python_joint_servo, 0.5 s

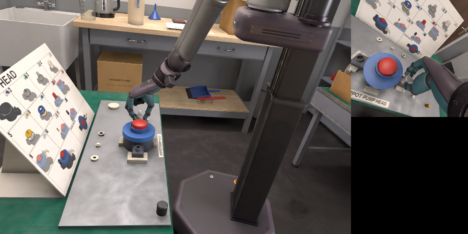R joints -69 83 -27 108 8 -32 51, 412 248 76, 1 1 -100, 98 22 1, 18, tips 15 28 124, 25 61 126, 7 62 125, -10 42 56, -22 42 50. Torso joints 882. Camera 199 975 512, 11 -87 -49, -97 -19 12
arm.servo_j([-1.198, 1.446, -0.471, 1.879, 0.134, -0.560, 0.884])
arm.gripper.move(0.018)
arm.move_thumb(0.015, 0.028, 0.124)
arm.move_index(0.025, 0.061, 0.126)
arm.move_middle(0.007, 0.062, 0.125)
arm.move_ring(-0.010, 0.042, 0.056)
arm.move_little(-0.022, 0.042, 0.050)
torso.move(0.882)

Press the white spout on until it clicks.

arm.servo_j([-1.199, 1.443, -0.471, 1.882, 0.133, -0.559, 0.884])
arm.gripper.move(0.033)
arm.move_thumb(0.015, 0.023, 0.124)
arm.move_index(0.024, 0.071, 0.125)
arm.move_middle(0.007, 0.071, 0.125)
arm.move_ring(-0.010, 0.040, 0.062)
arm.move_little(-0.022, 0.040, 0.056)
